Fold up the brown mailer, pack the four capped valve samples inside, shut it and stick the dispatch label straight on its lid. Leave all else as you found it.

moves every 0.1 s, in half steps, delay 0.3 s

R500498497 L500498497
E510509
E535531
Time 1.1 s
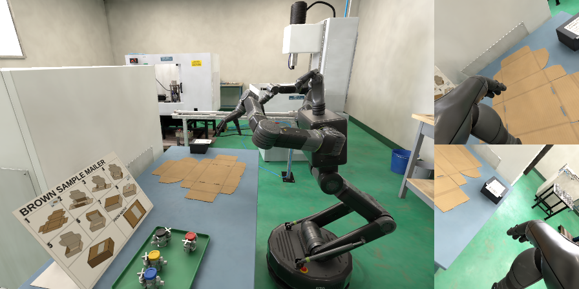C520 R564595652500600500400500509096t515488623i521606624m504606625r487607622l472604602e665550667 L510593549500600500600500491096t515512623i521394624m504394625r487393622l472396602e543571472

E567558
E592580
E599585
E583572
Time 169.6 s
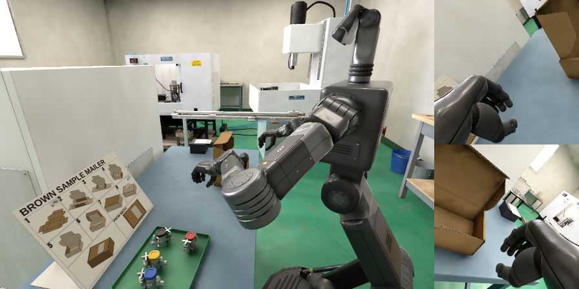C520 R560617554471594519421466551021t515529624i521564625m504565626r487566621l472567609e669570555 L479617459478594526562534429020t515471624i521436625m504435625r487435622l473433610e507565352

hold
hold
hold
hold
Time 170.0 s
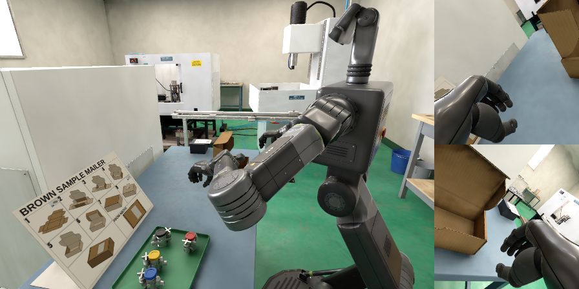C520 R561617554472594519422466552021t515529624i521564625m504565626r487566621l472567609e669570553 L478617460478594526561534428020t515471624i521436625m504435625r487435622l473433610e505565352

hold
hold
hold
Li500499500
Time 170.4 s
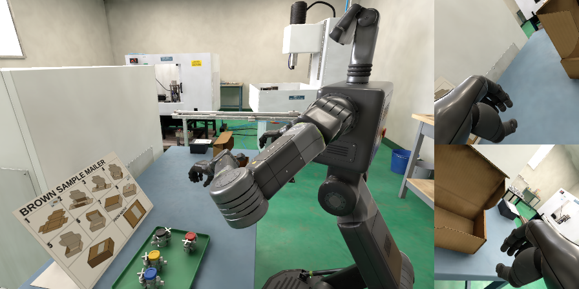C520 R560617553472594520422466552021t515529624i521564625m504565626r487566621l472567609e669570554 L477617460478594526561534428020t515471624i521436625m504435625r487435622l473433610e505565352

Lt500505501i500494501m500498500r500501499
Lt500517503i501483503m500487502r501511493l501505498
Lt500528501i502468501m501473502r502525473l505520487
Lt501531499i503467498m502467501r502523458l507528469
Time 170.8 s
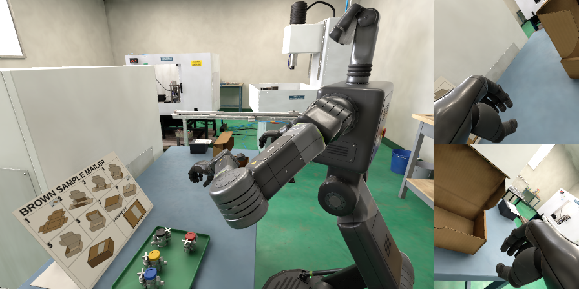C520 R560617553472594519422465552021t515529624i521564625m504565626r487566621l472567609e669570554 L478617460478594526561534428021t515471624i521435625m504435625r487435622l473433610e505565352

Lt500526496m502474498r501511459l504519459
Lt500515497i501490497m502484497r500500476l501507469
Lm501493498r500497490l500500482
Lr500500495
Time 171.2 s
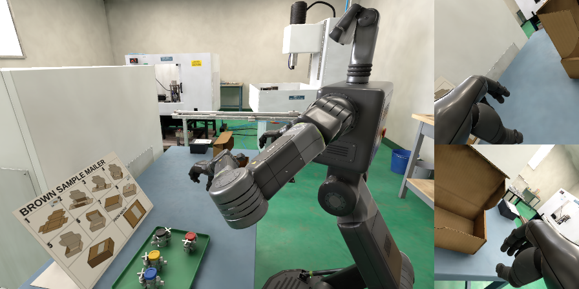C520 R560617553472594519422465552021t515529624i521564625m504565626r487566621l472567609e669570554 L478617460478594526561534428085t515502626i523400626m505404628r490461586l479459587e505565352

L499500496t500498501i500502501m500502500r500500496l500500496
L498500478500496500500t500496501i500504501
L498502460499492498500t500499500i500505501
L497502450499490498500t500497501i500502501m500502500
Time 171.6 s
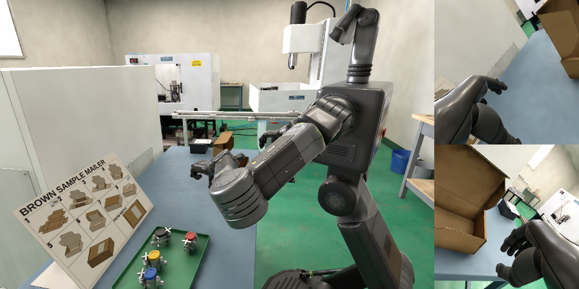C520 R560617553472594519422466552021t515529624i521564625m504565626r487566621l472567609e669570554 L478617460478594526561534428096t515512623i524394624m506394625r490459568l479461561e505565352

L495502447499490498500t500490502i500504501m500505500r500500498l501500499
L496502449499492498500t500497501i500503500m500502500r501500500l501500500
L496504449497492497500t500498500i500504500m500505500
L496504449497490497500t500499499i500502499m500505500
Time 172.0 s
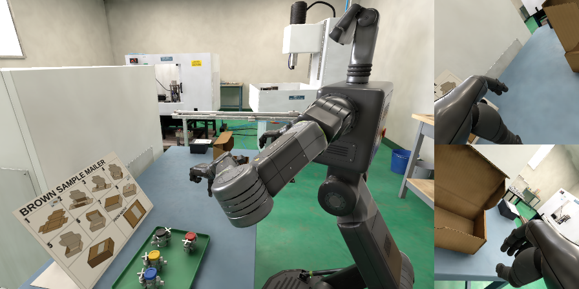C520 R560617553472594519422465552021t515529624i521564625m504565626r487566621l472567609e669570554 L477618451478594524565533431095t515508624i524398626m506397625r490459566l478461560e507558346

L495502450499490498500t500498499i500503499m500505500
L495502450499492498500t500498499i500504500m500505500r499500500
L495502450497492500500t500496500i500505500m500505500
L496504449496490498500t500495500i500504500m500505500
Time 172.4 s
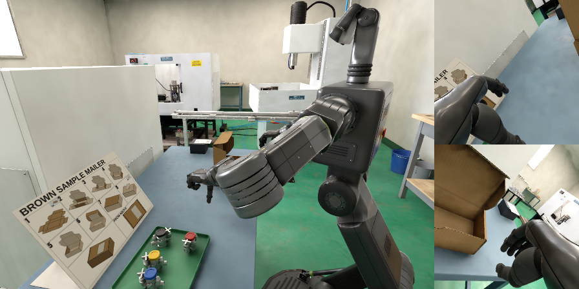C520 R560617553472594519422465552021t515529624i521564625m504565626r487566621l472567609e669570554 L476619440478595522570531436084t515503625i524404625m506403625r491459566l479461560e510548341

L496504449497490497500t500493501i500504500r500500499l500500499
L496504449499490498500t500498500l500499500
L496502449499490498500t500496500i500506500m500505500l500499500
L496502449497492497500l500500501
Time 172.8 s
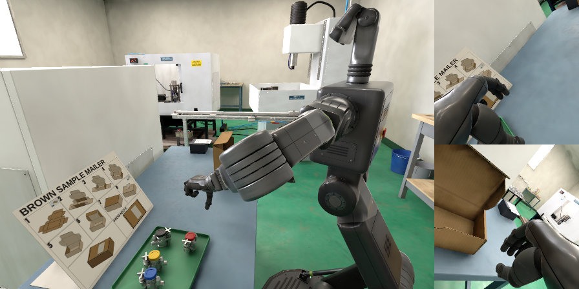C520 R560617553472594520422465552021t515529624i521564625m504565626r487566621l472567609e669570554 L475619429477596519574529440074t515498624i524410625m506409625r490460566l479461560e511537338

L496502449497492497500t500497500i500505500m500505500
L495504450499490498500t500496500i500503500m500505500
L495504450499490498500t500496500i500505500m500505500
L495502450497490500500t500496500m500505500
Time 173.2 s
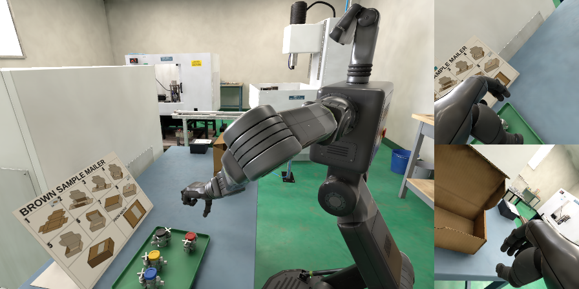C520 R560617553472594520422465552021t515529624i521564625m504565626r487566621l472567609e669570554 L474620417478596516579528445064t515494625i524415625m506414625r490460566l479461560e513527338

L496502454497492500500t500496500r500500501
L497502471499496498500t500496500
Lt500496500i500502500m500502500r500501500l500500499
L500498500t500489499i500506500m500506499r500500497l501500497
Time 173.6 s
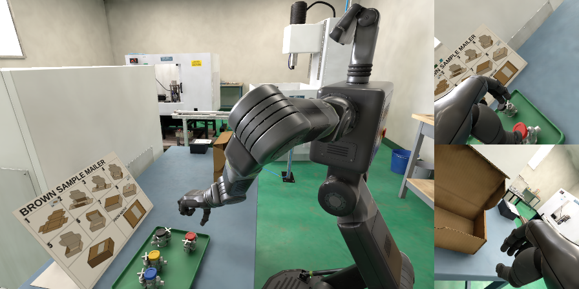C520 R560617553472594520422465552021t515529624i521564625m504565626r487566621l472567609e669570554 L473621406477596514583527450054t515489625i524420625m506420625r490460566l478461560e515521337

Lt500498500i500501500m500501500r500500499l501500500
L500502503t500502500i500498500m500498500r500500501
L494522505
L490544506
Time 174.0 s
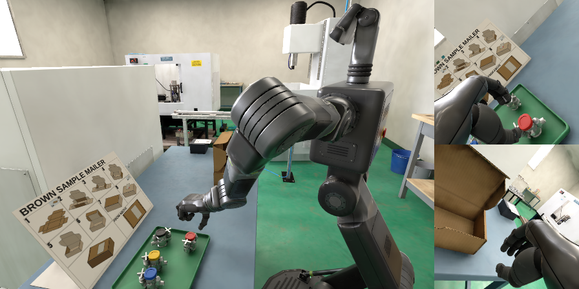C520 R560617553472594520422465552021t515529624i521564625m504565626r487566621l472567609e669570554 L473621404478597513583526451042t515481624i524424625m506424625r490460565l479461558e516521337

L490552506
L491546505t500499500i500501500m500501500
L495536504t500499500
L500526503i501500500m501500500
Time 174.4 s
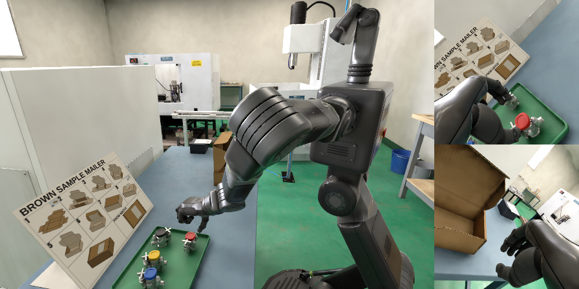C520 R561617553471594520422465552021t515529624i521564625m504565626r487566621l472567609e669570554 L471628404478597513583526451049t515485624i524421625m506421625r490460566l479461560e513529337

L501522502i500501500m500501500
L501520502
L501514502
hold
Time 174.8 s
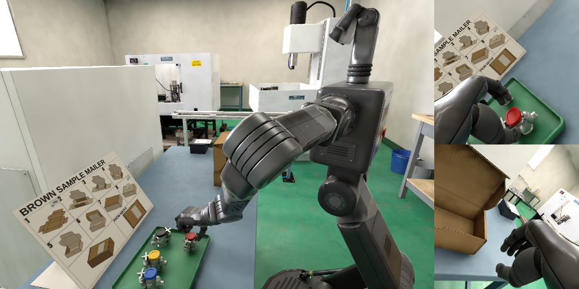C520 R560617553472594520422465552021t515529624i521564625m504565626r487566621l472567609e669570554 L471635405478597513583526451048t515485624i524422625m507422625r490460566l479461560e512535338

hold
Lt500497500i500503500m500502500
Lt500495500i500505500m500505500
Lt500495500i500505500
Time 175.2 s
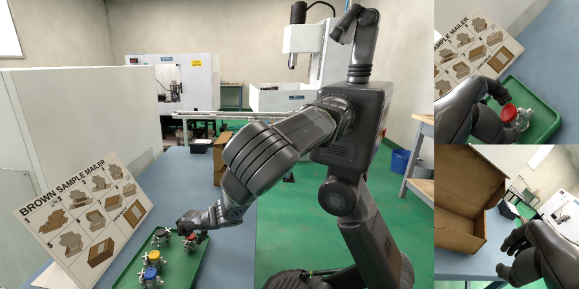C520 R560617553472594520422465552021t515529624i521564625m504565626r487566621l472567609e669570554 L471638405478597513583526451047t515485624i524423625m506423625r490460566l479461560e512537338

Lt500496500i500505500m500505500
Lt500496500i500505500m500505500
Lt500496500i500505500m500505500
Lt500496500i500505500m500505500
Lt500495500i500505500m500505500
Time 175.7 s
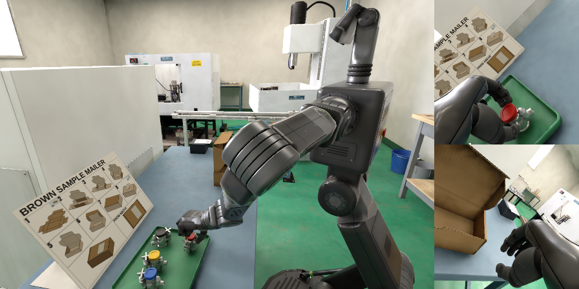C520 R560617553472594520422465552021t515529624i521564625m504565626r487566621l472567609e669570554 L471638405478597513583526451035t515479624i524429625m506429625r490460566l479461560e512537338

Lt499500500i500505500m500499500
Lt500489497i499505498m500505498r500500499l500500499
Lt502477493i498509497m500510496r500500497l500500497
Lt503476493i499509497m500511496
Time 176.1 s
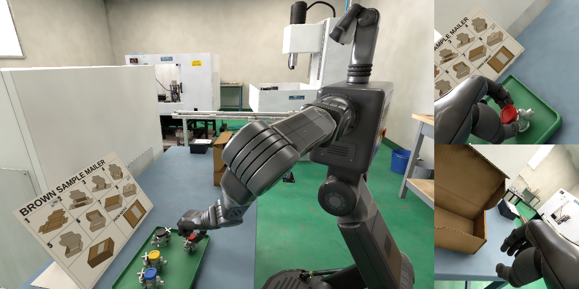C520 R560617553472594520422465552021t515529624i521564625m504565626r487566621l472567609e669570554 L471638405478597513583526451028t515476625i524434626m506433626r490460566l479461560e512537338

L500496503t502479494r500500497l501500497
L500480503t502478494m499511496r500500497l501499497
L498460501t502478493i498509497m499512496r500500497
L500432500r500500497l500500498
